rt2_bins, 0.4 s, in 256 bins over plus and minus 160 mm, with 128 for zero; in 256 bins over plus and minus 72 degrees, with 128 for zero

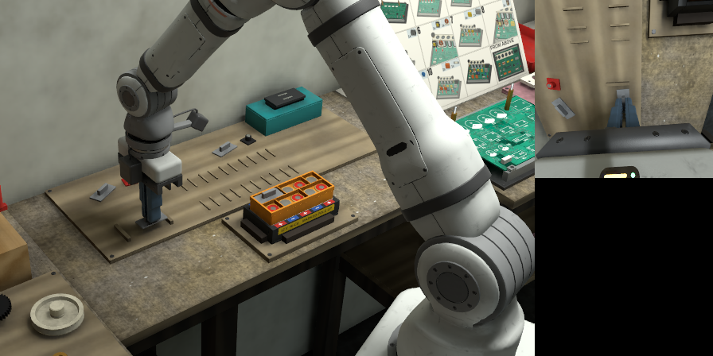R 592 -66 33, 0 0 -100, -95 32 0, 5. Camera -92 792 848, 40 -72 -56, -86 -51 5

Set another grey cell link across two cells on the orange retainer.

0 83 94 163 131 133 127 255
